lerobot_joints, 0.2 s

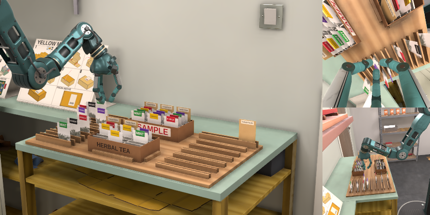R joints -2 23 96 -33 -94 -132, 531 -47 140, 1 -1 -100, -56 83 -1, 20, tips 0 -18 153, 16 9 153, -16 9 152. Torso joints 718. Base. Camera -853 -1279 614, 78 56 -27, 58 -82 -1
{"j1.pos": -1.8, "j2.pos": 23.0, "j3.pos": 96.4, "j4.pos": -33.5, "j5.pos": -94.1, "j6.pos": -132.1, "grip.pos": 14, "thumb_x.pos": 0.0, "thumb_y.pos": -18.1, "thumb_z.pos": 152.8, "index_x.pos": 15.9, "index_y.pos": 9.2, "index_z.pos": 152.8, "middle_x.pos": -16.0, "middle_y.pos": 9.2, "middle_z.pos": 152.4, "t1.pos": 718.0, "forward.pos": 0.0, "left.pos": 0.0, "turn_left.pos": 0.0}

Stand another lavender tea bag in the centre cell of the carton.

{"j1.pos": -5.7, "j2.pos": 26.1, "j3.pos": 91.5, "j4.pos": -34.7, "j5.pos": -94.7, "j6.pos": -128.0, "grip.pos": 13, "thumb_x.pos": 0.0, "thumb_y.pos": -17.6, "thumb_z.pos": 152.7, "index_x.pos": 15.2, "index_y.pos": 9.1, "index_z.pos": 152.7, "middle_x.pos": -15.6, "middle_y.pos": 8.5, "middle_z.pos": 152.4, "t1.pos": 718.0, "forward.pos": 0.0, "left.pos": 0.0, "turn_left.pos": 0.0}
